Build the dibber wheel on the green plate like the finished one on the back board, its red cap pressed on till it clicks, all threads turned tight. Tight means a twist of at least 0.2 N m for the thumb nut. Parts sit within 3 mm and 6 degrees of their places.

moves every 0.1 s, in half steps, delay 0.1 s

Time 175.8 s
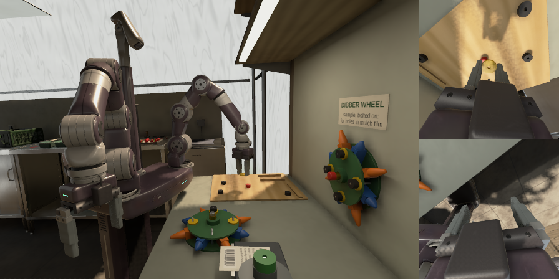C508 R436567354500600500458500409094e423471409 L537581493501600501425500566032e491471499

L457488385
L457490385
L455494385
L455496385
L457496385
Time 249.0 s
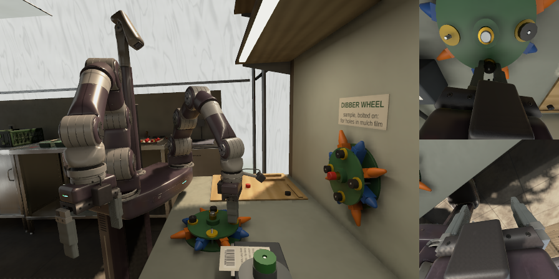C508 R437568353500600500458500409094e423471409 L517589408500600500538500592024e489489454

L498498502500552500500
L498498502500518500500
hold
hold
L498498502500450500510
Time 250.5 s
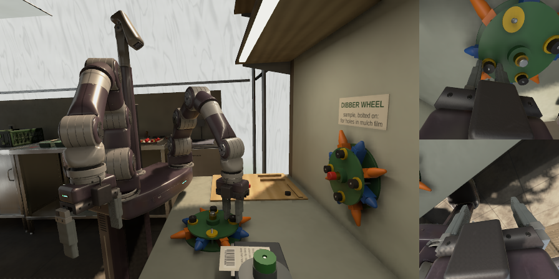C508 R436568353500600500458500409094e423471409 L517589408500600500411500545032e489489455

L498498502500384500500
L498498502500384500500
L500498504500382500500
L500500502500384500500
L500500502500390500500
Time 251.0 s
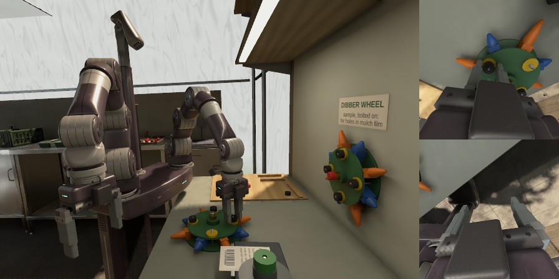C508 R436568353500600500458500409094e423471409 L517589408500600500420500440032e489489455

L498498502500414500500
L498498502500442500468
L500498502500472500500
L500498502
hold
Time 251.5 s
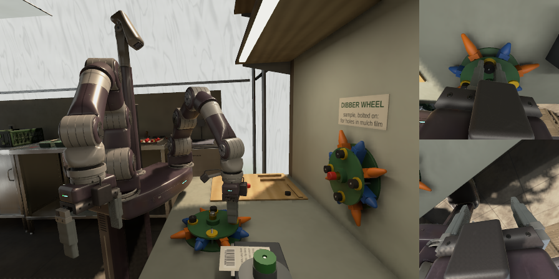C508 R436568353500600500458500409094e423471409 L517589408500600500477500403025e489489454

L500498502500508500500
L500498502500550500500
L500498502498594500500
L500498502498612500500
L500498502500614500500
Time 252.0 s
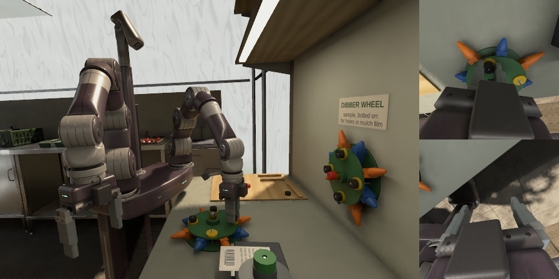C508 R436568353500600500458500409094e423471409 L517589408500600500443500418025e489489455

L500498502500616500500
L500498502500616500500
L500498502500616500500
L498498502500616500500
L498498502500616502500
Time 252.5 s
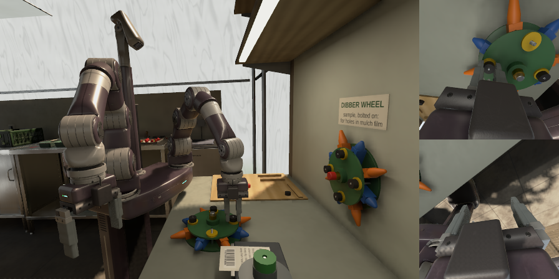C508 R436568353500600500458500409094e423471409 L517589408501600500401501514025e489489455

L498498502500616502500
L498498502498618500500
L500498502498614500500
L500498502500596500500
L500498502500574500500
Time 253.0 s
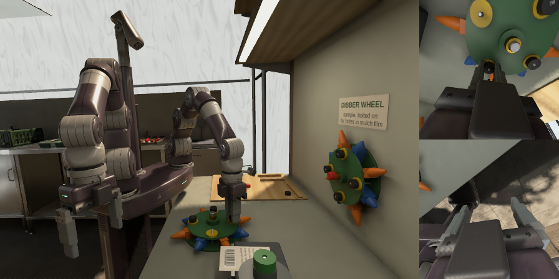C508 R436568353500600500458500409094e423471409 L517589408500600500467500594023e489489455

L498498502500542500500
hold
hold
L500498502500504500510
L500498502500502500509
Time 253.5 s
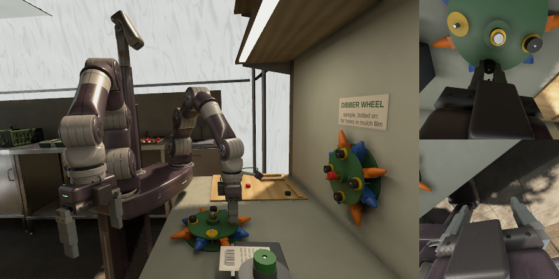C508 R437568353500600500458500409094e423471409 L517589408500600500500500600023e489489455

hold
hold
L498496502
L498480502
L502466506
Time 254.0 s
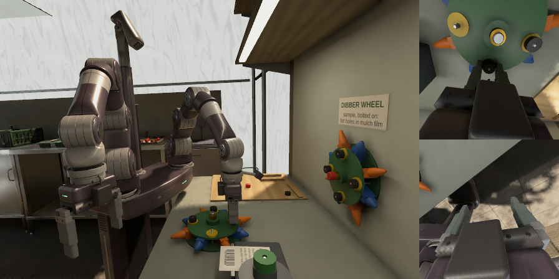C508 R436568353500600500458500409094e423471409 L517589408500600500501500600032e489489455

L515460520500490500500
L531464535500476500503
L551472555500452500500
L564480566500430500500
L566488570500418500500
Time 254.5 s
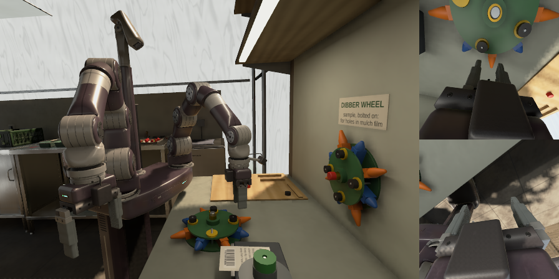C508 R436568353500600500458500409094e423471409 L525579417500600500474500597035e490484461

L560496564500414498500
L556498559502414498500
L553500557502414500500
L551500555500414500500
L549502555500414498500
